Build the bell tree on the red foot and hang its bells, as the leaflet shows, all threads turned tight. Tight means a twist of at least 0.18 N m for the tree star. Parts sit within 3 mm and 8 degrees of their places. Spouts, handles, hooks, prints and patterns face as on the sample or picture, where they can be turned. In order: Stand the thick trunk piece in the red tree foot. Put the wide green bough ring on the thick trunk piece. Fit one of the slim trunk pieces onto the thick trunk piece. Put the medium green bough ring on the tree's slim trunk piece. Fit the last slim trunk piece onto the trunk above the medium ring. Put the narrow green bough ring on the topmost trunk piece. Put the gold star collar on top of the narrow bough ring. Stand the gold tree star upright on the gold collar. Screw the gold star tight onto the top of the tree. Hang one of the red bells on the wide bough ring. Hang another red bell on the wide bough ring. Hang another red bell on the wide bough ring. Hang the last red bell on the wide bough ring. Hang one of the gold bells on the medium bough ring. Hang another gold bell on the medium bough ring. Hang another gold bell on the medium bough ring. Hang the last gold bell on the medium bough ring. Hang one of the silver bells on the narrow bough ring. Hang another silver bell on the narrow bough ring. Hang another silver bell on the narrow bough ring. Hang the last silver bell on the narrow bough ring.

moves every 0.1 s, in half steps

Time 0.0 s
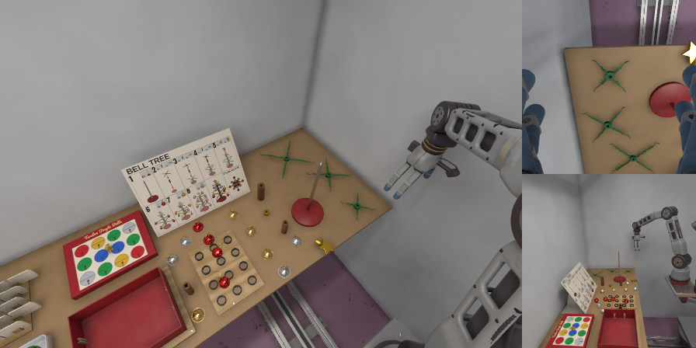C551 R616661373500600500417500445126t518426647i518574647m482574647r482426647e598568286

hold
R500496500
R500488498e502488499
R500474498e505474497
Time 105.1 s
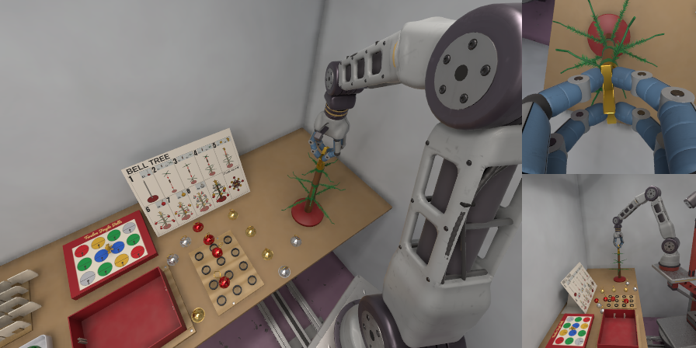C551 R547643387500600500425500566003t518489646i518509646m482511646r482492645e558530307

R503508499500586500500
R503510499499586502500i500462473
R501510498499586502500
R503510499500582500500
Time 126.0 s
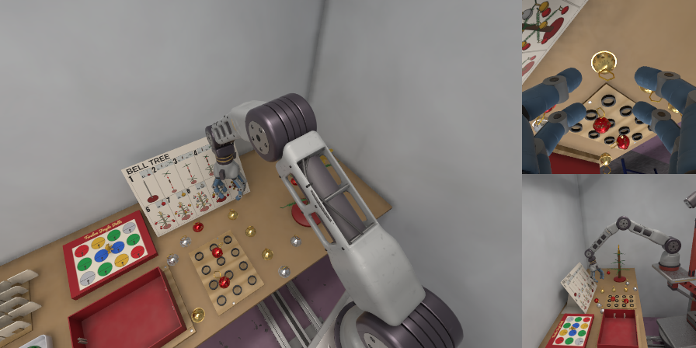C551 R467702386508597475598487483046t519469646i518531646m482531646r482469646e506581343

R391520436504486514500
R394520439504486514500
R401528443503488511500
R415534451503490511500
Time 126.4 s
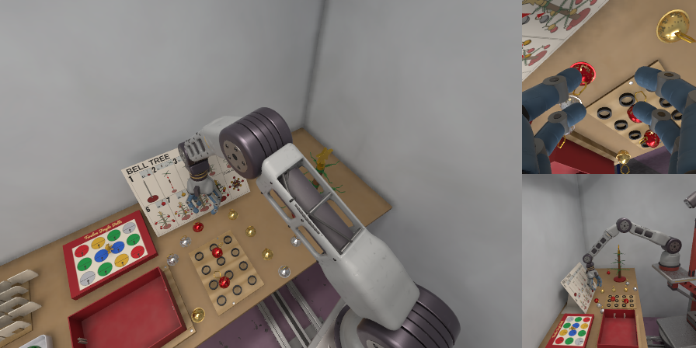C551 R445707373502598479600496492046t519469646i518531646m482531646r482469646e495584336

R444536466502494508500
R471534482502496505500
R489522494
hold
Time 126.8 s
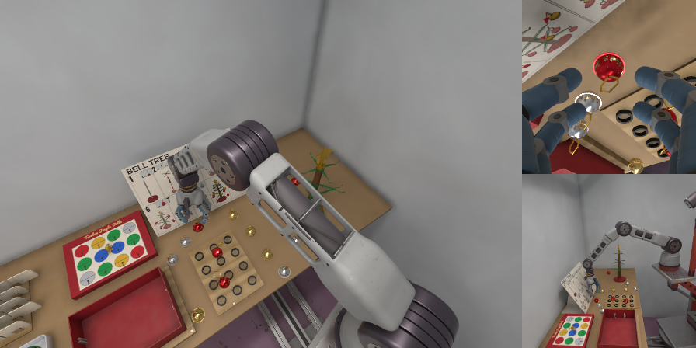C551 R437713368499598480600500496046t519469646i518531646m482531646r482469646e490589333

hold
hold
R501520498
R502542496498502499500
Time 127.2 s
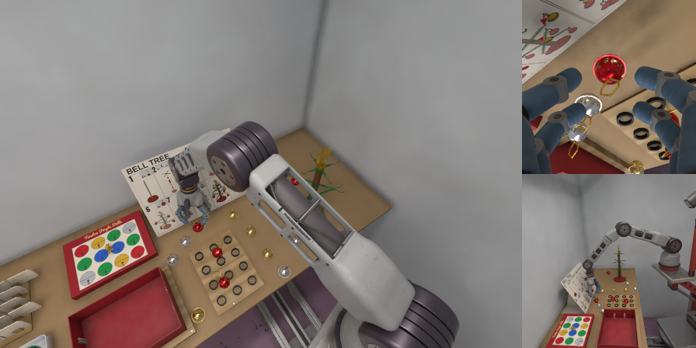C551 R437716368499598480600500496046t519469646i518531646m482531646r482469646e490590334

R502554496
R502552496i500499500m500498500r500501500
R500548496t500504500i500496500m500495500r500505500
R498540495t500508500i500492500m500492500r500508500
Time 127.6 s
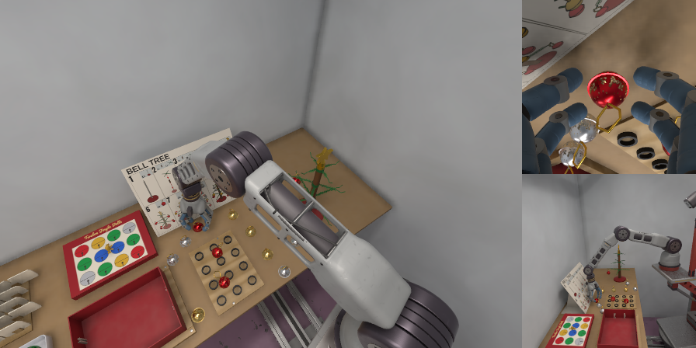C551 R437727367499598479600500495042t519471646i518529646m482528646r482471646e488598335

R500524496t500510500i500490500m500490500r500511500
Rt500509500i500495500m500495500r500504500
Rt500503500i500496500m500495500r500504500
Rt500499500i500500501m500499500r500501500
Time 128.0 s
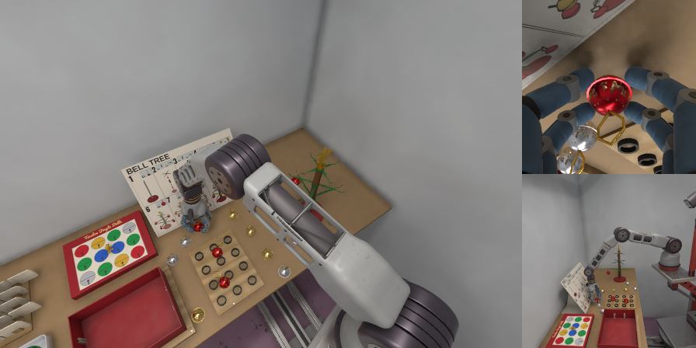C551 R437729367499598479600500495026t519480646i518522646m482521647r482478646e487600336

Rt500501499i500495499m500494498r500506498
Rt500506498i500490497m500489496r500511497
Rt500504499i500494498m500493498r500507498
Ri500495499m500495499r500506499
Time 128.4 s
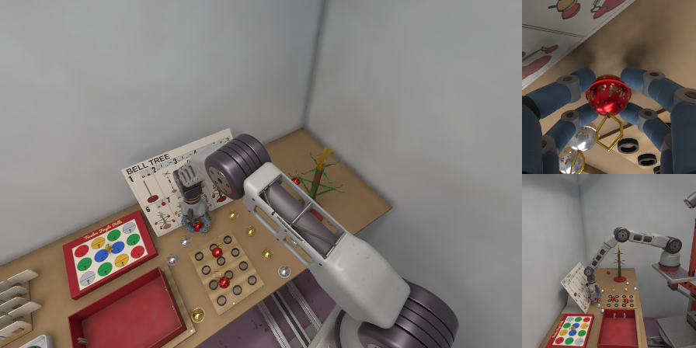C551 R437729367499598479600500495021t519481645i518518645m482517645r482482646e487600336

Rt500503499r500506498
hold
R500496500i500495498m500495498
R500480500
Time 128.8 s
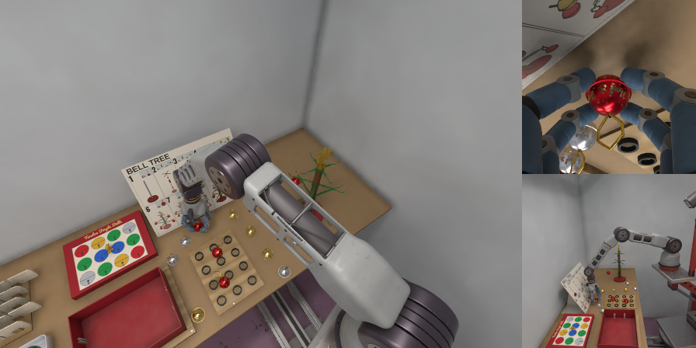C551 R437728367499598479600500495021t519481645i518518646m482517645r482482645e487600336

R504458500499500502500
R520434501495504509500
R540420505492510516500
R562414524494518528500m500494498
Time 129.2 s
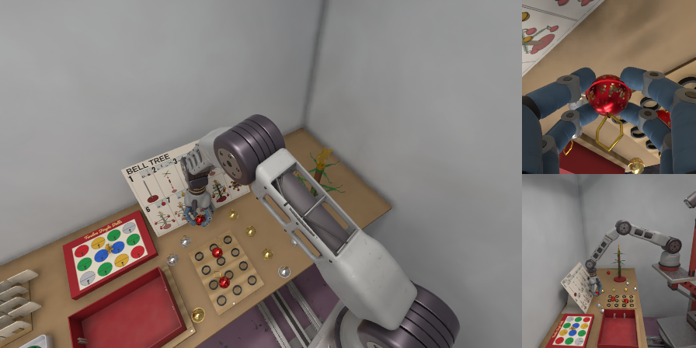C551 R442714368490597476599508490021t519481645i518518645m482517645r482482645e493587336

R577416543497524535500t499504499i500494498r500507497
R586426564506526532500m500493498r500508497
R589442576511524526500
R593458581514520516500t500504499
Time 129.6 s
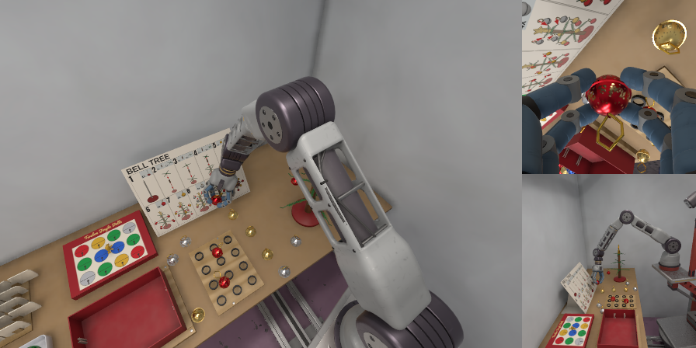C551 R460699382465592485591531474020t518481645i518518645m482517645r482482645e513570340

R597470581516516508500
R599478577518512500500
R604484578517510498500
R606490574518510496500
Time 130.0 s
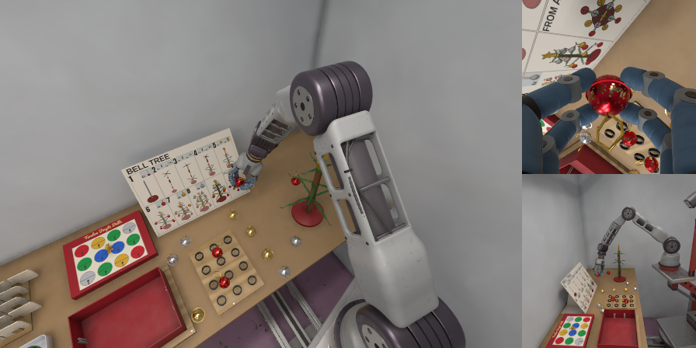C551 R481695399463593500588535470020t519482645i518518645m482517645r482482645e528564343

R607492572517508493500t500505498i500492497m500492497r500509497
R608494569517506489500m500491497
R608498569518504487500
R609498567518504487500
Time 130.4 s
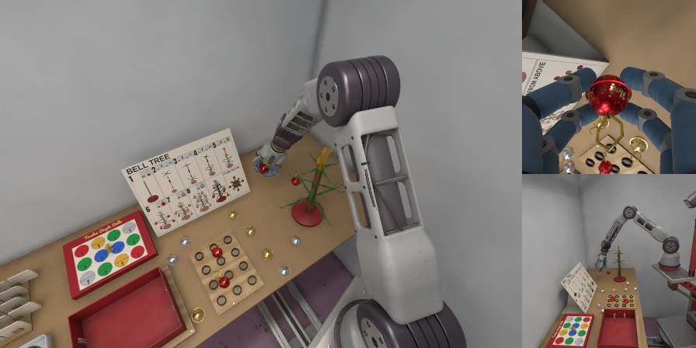C551 R504694414470594513590533471020t519482645i518518645m482517645r482482645e539563346

R609498567516502486500t500504499i500494499m500493498r500508498
R612498566516502486500t500503499i500496499m500495498r500506498
R611498563516502486500t499502499
R613498560515504485500t499503499i500495498
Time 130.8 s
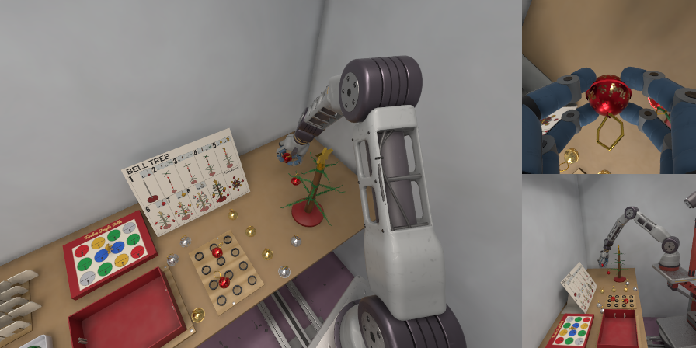C551 R525693427477595523592529473021t519482645i518518645m482517645r482482645e550564350

R615500556514506487500t500504499i500493498m500493498r500507498
R619502549511510488500t500505499m500492498r500508498
R623506538506516492500m500492497r500509497
R624510523502526496500t500505498i500492497m500491497
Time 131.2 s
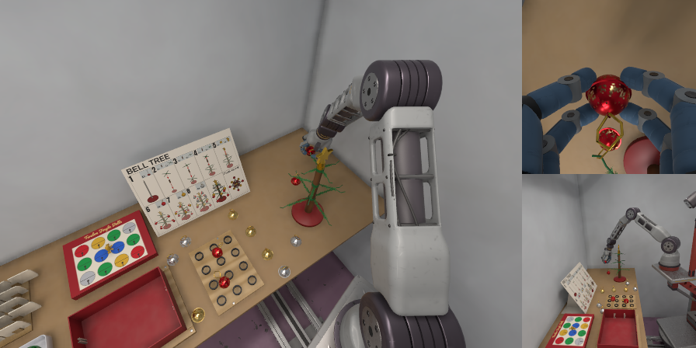C551 R554694438488594532591524466020t519482645i518518645m482517645r482483645e561566353

R627518504497534501500
R615528479489544508500
R602536457480554517500
R576538438475558521500
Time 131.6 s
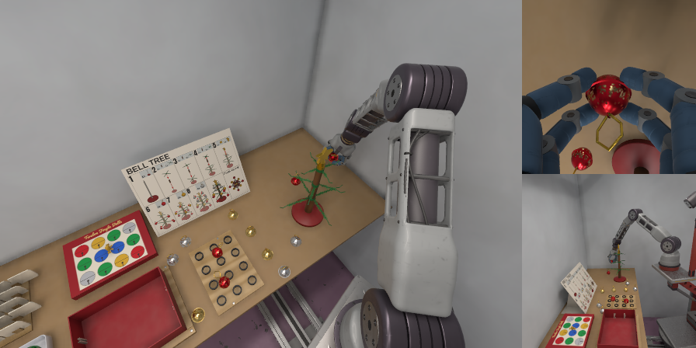C551 R577700433490596526572525435020t519482645i518518645m482517645r482483645e574569354

R554536429473558524500
R535534426473558526500
R528530426473560526500
R520526427471558525500
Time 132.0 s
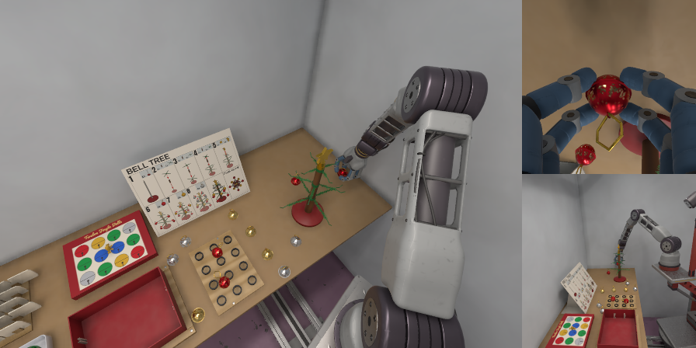C551 R585707417480597513532519407020t519482645i518518645m482517645r482483645e583570353

R518524432471556525500
R511520440473554524500
R505516448475548521500
R490510459483534516500
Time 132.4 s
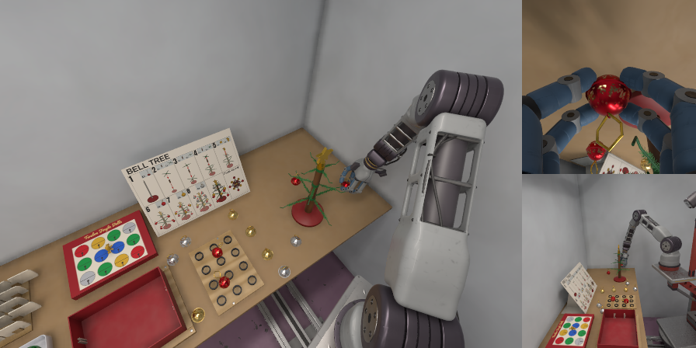C551 R586711404468594504493502400020t519482645i518518645m482517645r482483645e590572352

R479506471489520508500
R483502484495510504500
R493500496
hold
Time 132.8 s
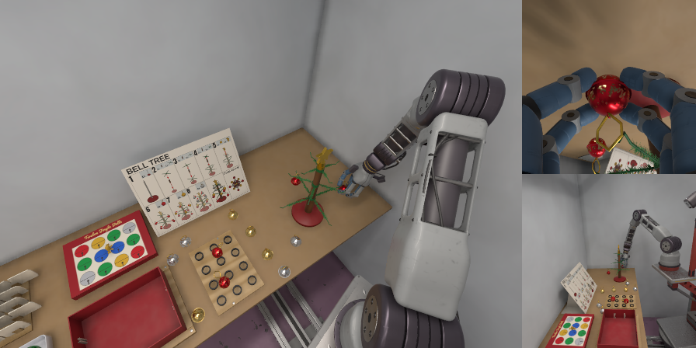C551 R583711401465594504486499401020t519482645i518518645m482517645r482483645e591571352

hold
R488502496500496500500
R477506492502492501500i500493498r500510496
R473512490
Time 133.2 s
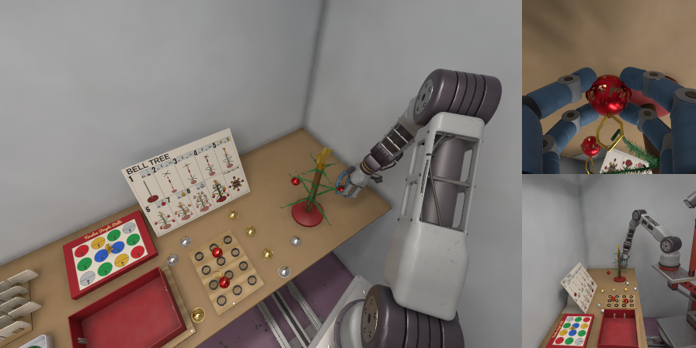C551 R580712400464593503490500401020t519482645i518518645m482517645r482483645e589571352

R478518491
R481520492
R487518495t499504499i500494499m500493498r500507498
R493510496t500501499i500498499m500498499r500502499
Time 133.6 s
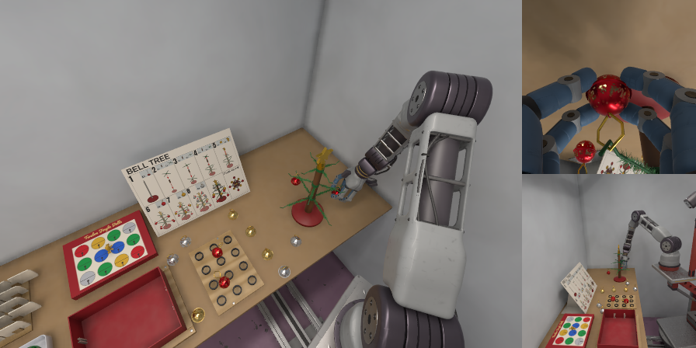C551 R577716399465593504490500400020t519482645i518518646m482517645r482483645e588573354

Rt500499500i500500499m500501500r500499500
R500500500i500501500
Rt500499500i500501500m500501500
Rt500499500i500501500m500501500r500499500
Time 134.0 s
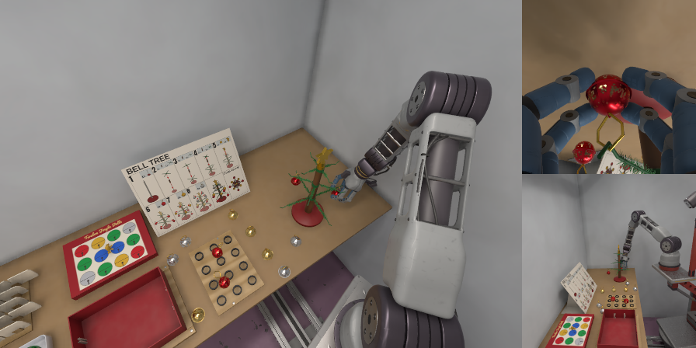C551 R577716398464593504490500400023t519480645i518520646m482519646r482481645e587573354

Rt500498500i500502500m500502500r500498500
Rt500498500i500502500r500498500
hold
Ri500501500m500503500r500498500
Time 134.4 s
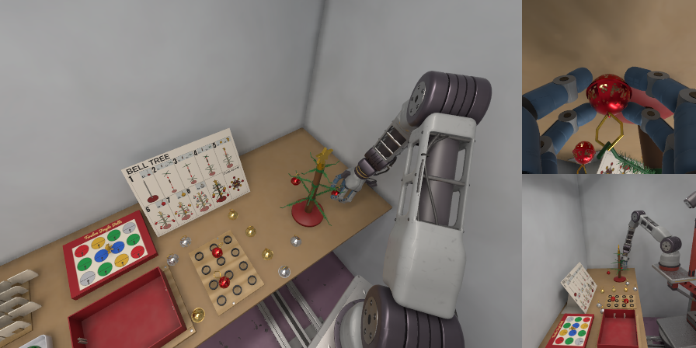C551 R577716398464593504490500400027t519478645i518522646m482520646r482479645e587573354

Rt500499501i500502501r500497501
Rt499498501m500503501
Ri500502501m500502501r500498501
R500496500t500497500i500503500m500503500r500497500
R507480499t500494500i500506500m500506500r500494500
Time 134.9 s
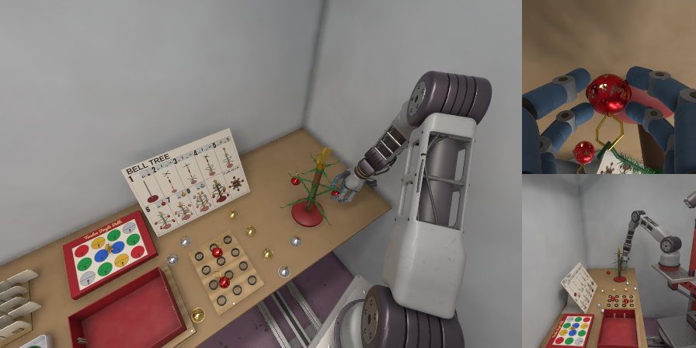C551 R577716398464593504490500400032t518476646i518524647m482524646r482476646e587573354

R514460499i500505500m500505500
R520434497503498499500
R519414494506496497500i500502500m500502500r500498500
R512394490515490492500t500498500i500503500m500503500r500498500
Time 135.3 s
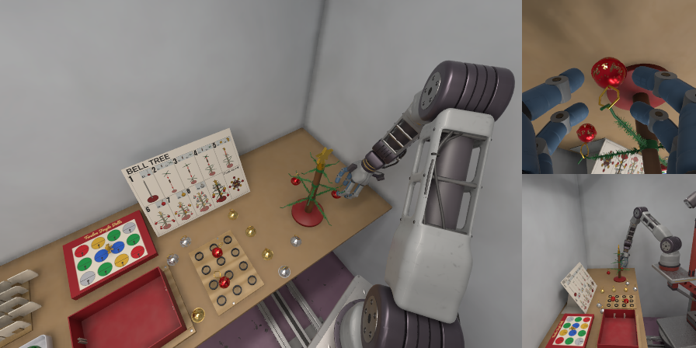C551 R580706398465594505491502400042t518471646i518529647m482528646r482471646e588564347

R502382492522486489500i500502500r500498500
R498372495528482485500
R497368501531482485500
R496368503532482483500
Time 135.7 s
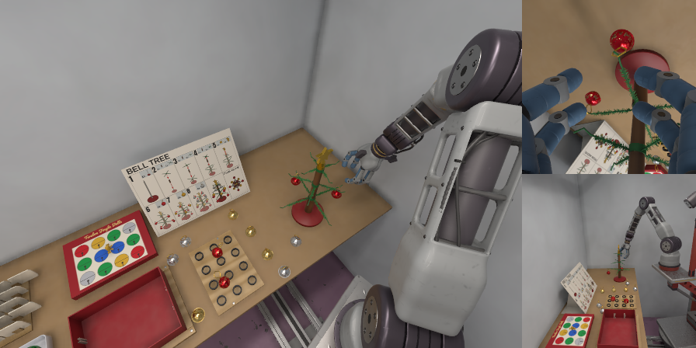C551 R581676397473594520504522403045t518469646i518531647m482531646r482469646e581544328

R494370506532484483500
R484370505532482483500
R470372505532478483500
R452382497530472482500
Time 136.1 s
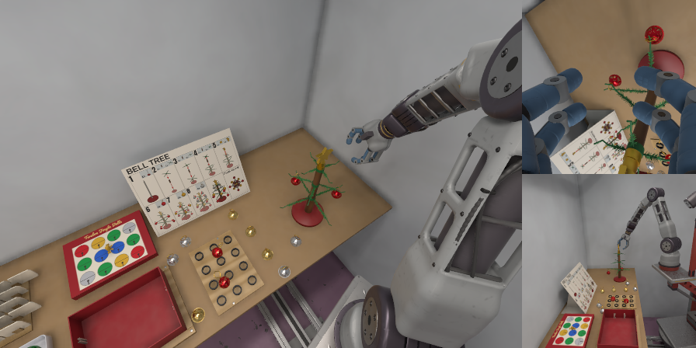C551 R577649399481590539522543412045t518469646i518531647m482531646r482469646e572530305

R436390493525470482500
R414404486523466483500
R401418482519464485500
R391436476515462488500
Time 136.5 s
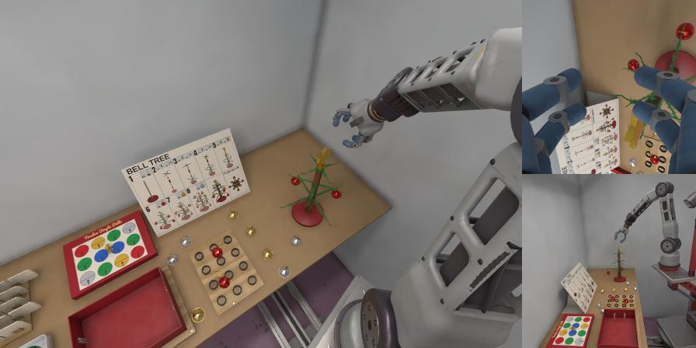C551 R560628397481585550547552429045t518469646i518531647m482531646r482469646e565524285

R383450472513460489500
R379462468508458489500
R376472464506458489500
R377484460505458491500
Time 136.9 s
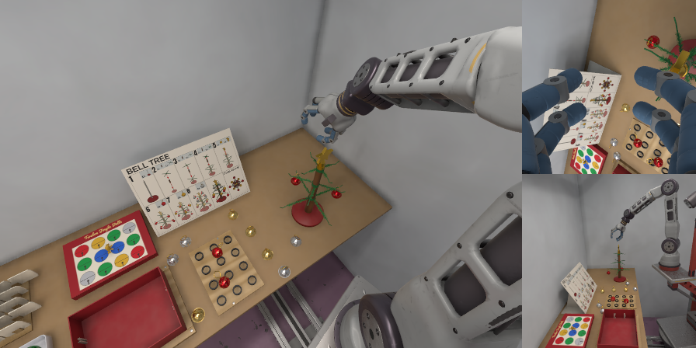C551 R538620391475583550568552448045t518469646i518531647m482531646r482469646e562523276

R378492458502460492500
R379502454500460491500
R379514452498460490500
R383530447494462490500
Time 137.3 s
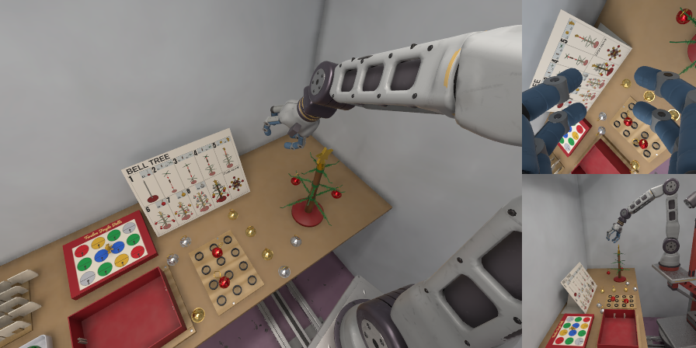C551 R509619380467585541585546474045t518469646i518531647m482531646r482469646e560523275

R391546445491464491500
R401562443488468489500
R413576442486472488500
R425592445482476486500
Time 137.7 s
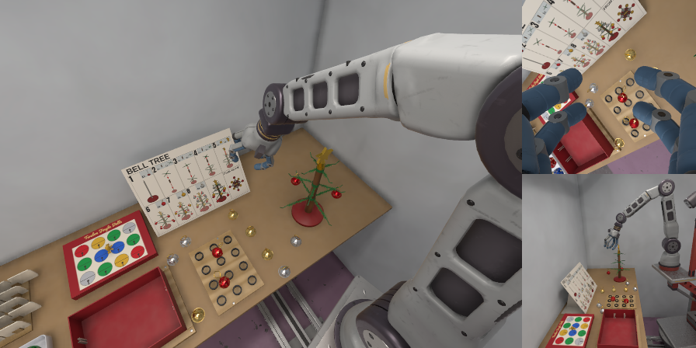C551 R488631367467590527593536492045t518469646i518531647m482531646r482469646e552524283

R439602445481480485500
R450610449480484487500
R458614451480488487500
R463618455479490484500
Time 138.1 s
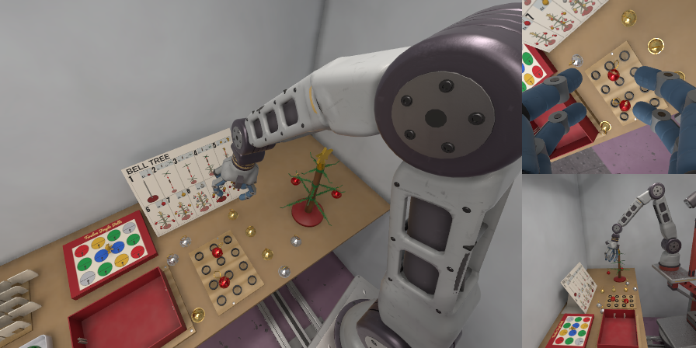C551 R477654356474596510597526500045t518469646i518531647m482531646r482469646e538530296

R463620458480492483500
R463620462482492483500
R461620466485492485500
R457622470487492486500
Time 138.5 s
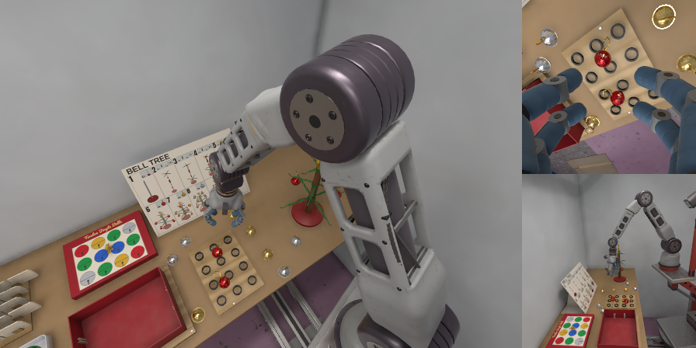C551 R469680347487599496599513503045t518469646i518531647m482531646r482469646e519542310

R456620472488494489500
R458614480491494491500
R465602486494496494500
R475580491497498496500
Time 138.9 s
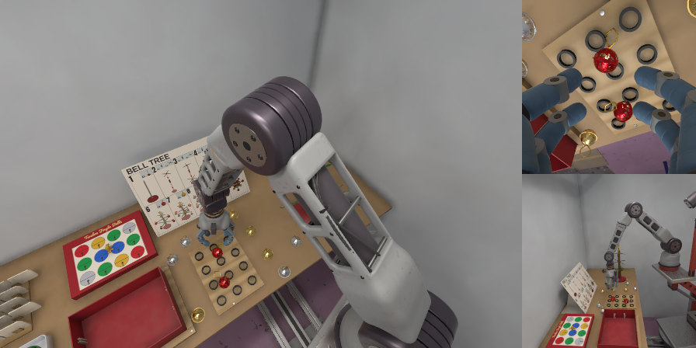C551 R461704342495599488600506507045t518469646i518531647m482531646r482469646e501560319

R488556493
R496528498
hold
hold
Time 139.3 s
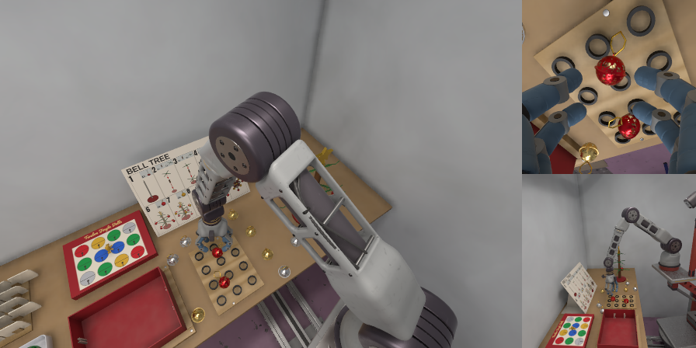C551 R459712341495599488600505507045t518469646i518531647m482531646r482469646e497566321

hold
R499520497504500497500
R497540494506500494500
R497550494506500492500
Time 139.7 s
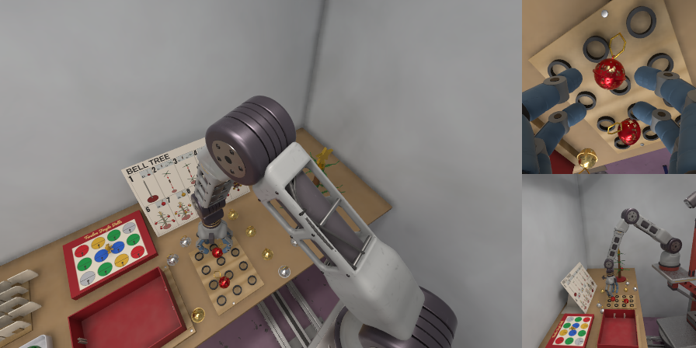C551 R459716341497599490600503507045t518469646i518531647m482531646r482469646e494569321

R498550495506500494500t500501500i500498500m500499500r500501500
R499548497504500497500t500504500i500495500m500495500r500505500
R499540497t500508500i500492500m500492500r500508500
R501522498t500510500i500490500m500489500r500511500
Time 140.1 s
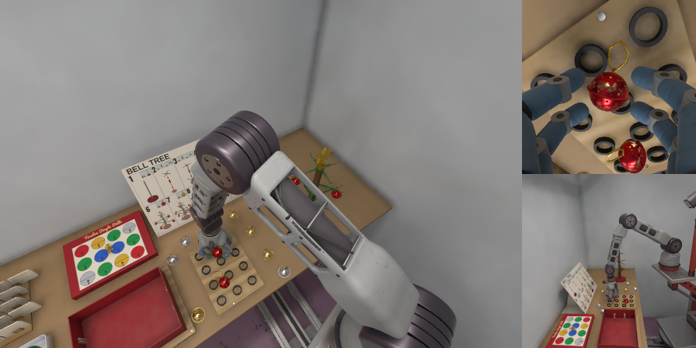C551 R459725340500600492600500507040t518472646i518528647m482529646r482472646e489576322

Rt500504500i500495500m500496500r500505500
Rt500504500i500495500m500495500r500505500
Rt500501500i500497499m500497499r500503499
Rt500505499i500492498m500492498r500508498
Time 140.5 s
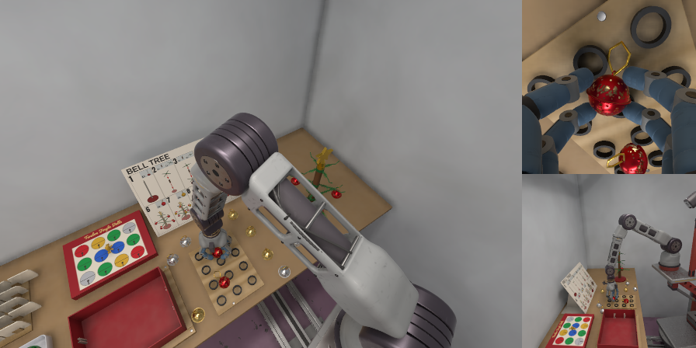C551 R459727340500600493600500507025t518479646i518520647m482521646r482480646e489577323

Rt500501500i500499500m500498500r500501500
Ri500498500m500499500r500502500
Rt500504499i500493498m500494498r500507498
Rt500508497i500487495m500488496r500513495
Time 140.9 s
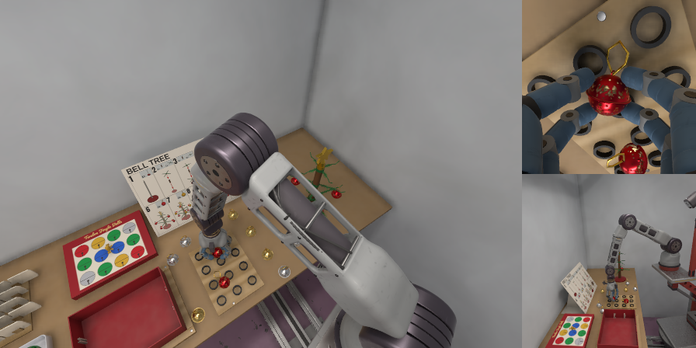C551 R459727340500600493600500507022t518481646i518518646m482518646r482481646e489577323

hold
R500498500
R502480501501498498500
R506460506503494499500
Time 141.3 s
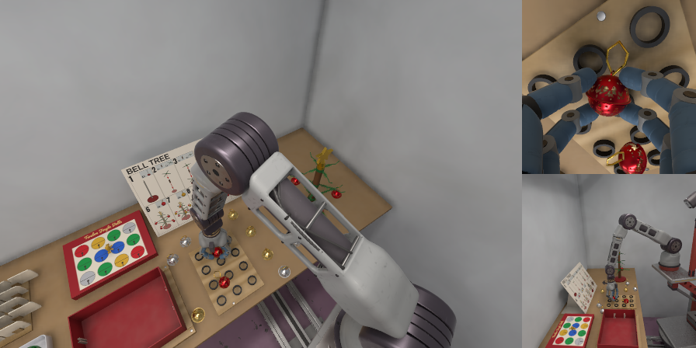C551 R459726340500600493600500507019t519482645i518517646m482517645r482482646e489575322

R519442519507482499500
R536434535510468498500
R549436549517454498500
R559444560521444495500
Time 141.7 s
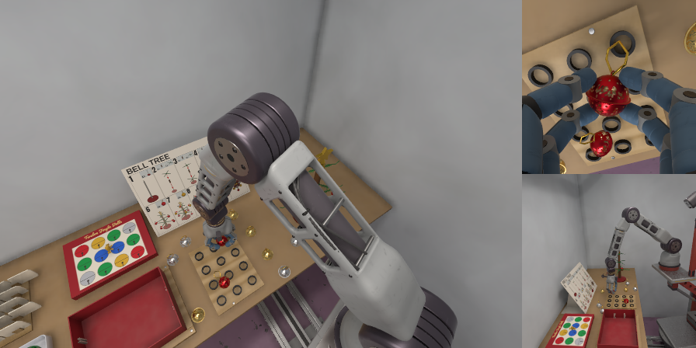C551 R466712347502600501596498529019t519482645i518517646m482517645r482482646e497564320

R556450566524444493500
R549452569524448493500
R541454564524452493500
R535454562523454494500
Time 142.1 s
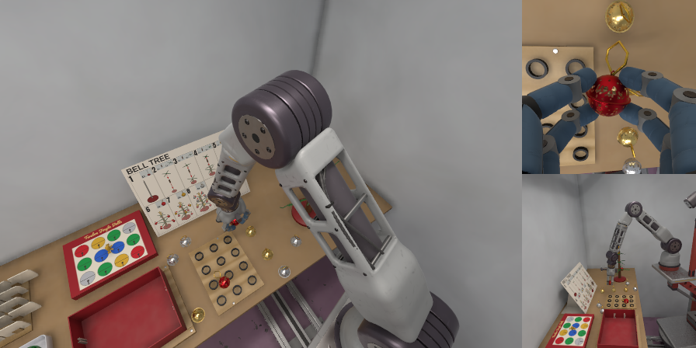C551 R476703360502599517580488559019t519482645i518517646m482517645r482482646e507556320

R530452559523454494500
R528450558523452494500
R529448552522446493500
R533446545520438492500
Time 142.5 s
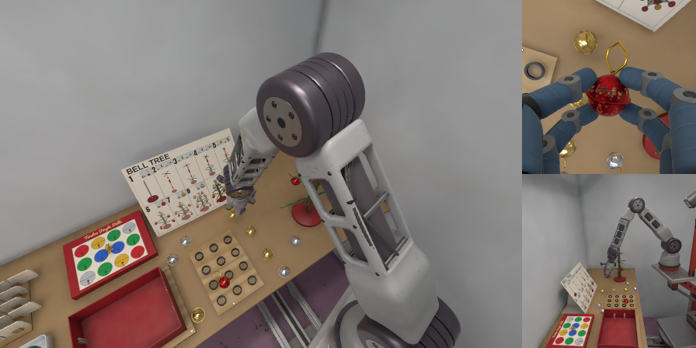C551 R483691374496594534550472582019t519482645i518517646m482517645r482482646e516549319

R540452530515434488500
R548462516510434485500
R556476500503436486500
R566490487498438487500
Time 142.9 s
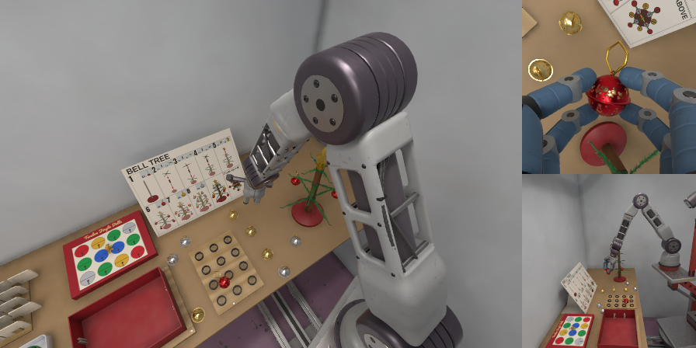C551 R492683378486592536504464593019t519482645i518517646m482517645r482482646e527542317

R574508467494440490500
R583528449489440494500
R581546432483450502500
R576558420477464508500
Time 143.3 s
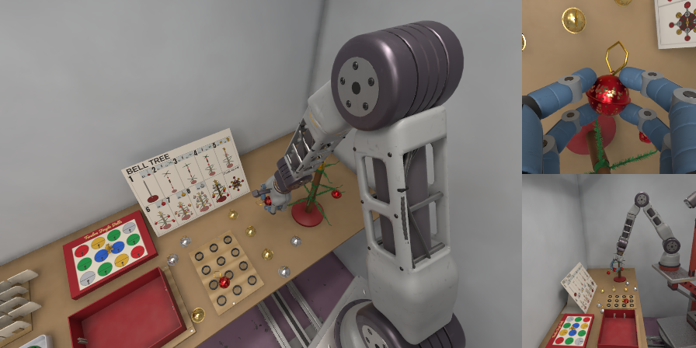C551 R509688367477595521464471589019t519482645i518517646m482517645r482482646e538541321

R565562408469478511500
R558560399462486512500
R553558395458494519500
R552556394459498526500
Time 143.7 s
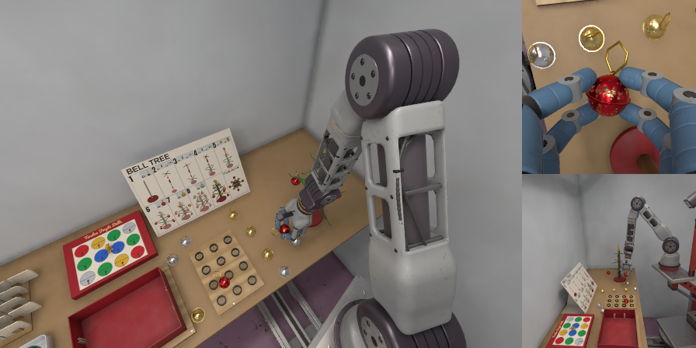C551 R521700346465594494456489589019t519482645i518517646m482517645r482482646e547548334

R546548400459504535500
R541540411460510545500
R537528438469518554500
R533518468480524555500
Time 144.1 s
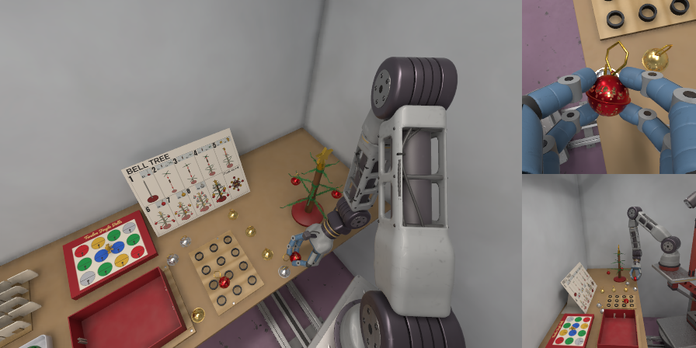C551 R529708327437573475464501593019t519482645i518517646m482517645r482482646e570567353

R538512500492530554500
R547510523503532554500
R564510545516536551500
R578510557524538549500
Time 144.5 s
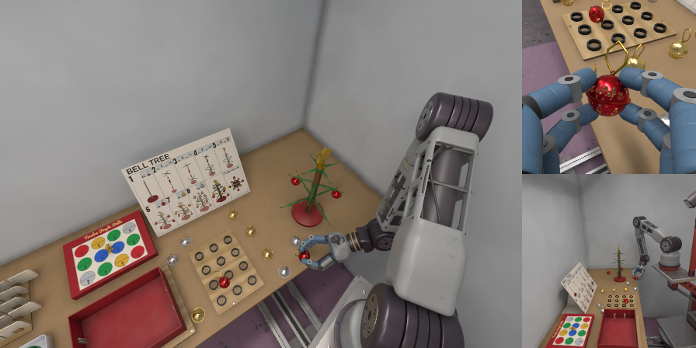C551 R538709332410542494488490599019t519482645i518517646m482517645r482482646e605590356

R597510560533538545500
R608512557539536537500
R603512550538530527500
R587512541533524520500
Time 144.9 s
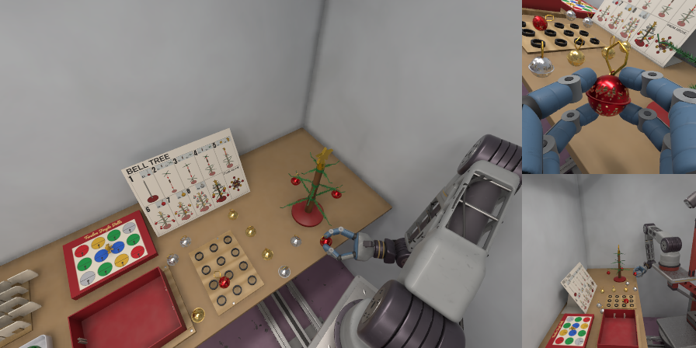C551 R559710345404513525519466592019t519482645i518517646m482517645r482482646e633609344

R556508539523518512500
R525504538514510507500
R506502528
R501500512502502501500
